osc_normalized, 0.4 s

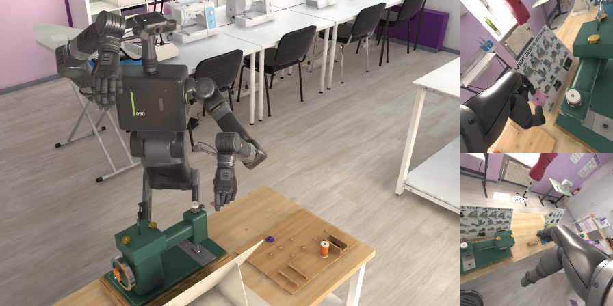R 504 9 667, 0 0 -100, 100 0 0, 96, tips 15 -12 123, 21 106 124, 4 106 125, -13 107 122, -28 104 102. L 534 312 284, 6 -15 -99, -99 -11 -4, 17, tips 16 -24 107, 17 -67 107, 6 -45 63, -10 -43 56, -22 -41 51. Base. Camera 1805 440 1280, -85 -5 -52, -6 100 -1

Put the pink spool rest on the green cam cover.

[0.000, 0.000, 0.000, 0.000, 0.000, 0.000, -1.00, 0.000, 0.000, 0.000, 0.000, 0.000, 0.000, 0.000, 0.000, 0.000, 0.000, 0.000, 0.000, 0.000, 0.000, 0.000, 0.354, -0.415, 0.284, 0.083, 0.045, 0.102, 0.96, 0.000, 0.000, 0.000, 0.000, 0.000, 0.000, 0.000, 0.000, 0.000, 0.000, 0.000, 0.000, 0.000, 0.000, 0.000, 0.000, 0.000, 0.000]
